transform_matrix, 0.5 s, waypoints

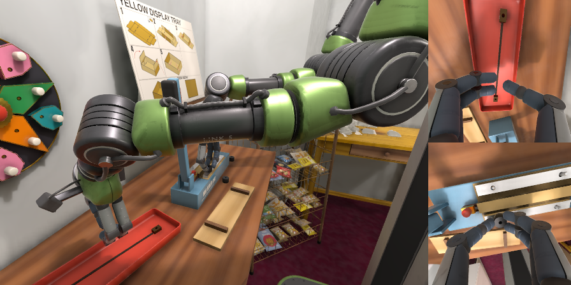R 510 68 85, -2 -7 -100, -9 -99 7, 14, tips 0 -16 145, 12 14 146, -12 15 146. L 589 390 78, 6 -2 -100, 93 -35 7, 9, tips 0 14 129, 12 -13 131, -12 -13 131. Base. Camera 296 620 382, 31 -88 -35, -94 -34 2
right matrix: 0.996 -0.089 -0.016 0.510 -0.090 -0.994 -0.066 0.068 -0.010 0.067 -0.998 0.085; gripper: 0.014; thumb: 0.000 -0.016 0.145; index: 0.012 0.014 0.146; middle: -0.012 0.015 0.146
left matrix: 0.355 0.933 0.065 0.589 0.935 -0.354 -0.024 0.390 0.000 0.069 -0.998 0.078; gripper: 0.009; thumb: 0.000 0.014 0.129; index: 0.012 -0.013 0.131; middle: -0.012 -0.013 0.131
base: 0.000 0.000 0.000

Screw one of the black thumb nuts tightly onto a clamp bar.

right matrix: 0.772 -0.635 -0.034 0.511 -0.636 -0.771 -0.040 0.068 -0.001 0.052 -0.999 0.085; gripper: 0.000; thumb: 0.000 -0.007 0.141; index: 0.012 0.007 0.143; middle: -0.012 0.008 0.143
left matrix: 0.355 0.933 0.065 0.589 0.935 -0.354 -0.023 0.389 0.001 0.069 -0.998 0.078; index: 0.012 -0.012 0.130; middle: -0.012 -0.012 0.130
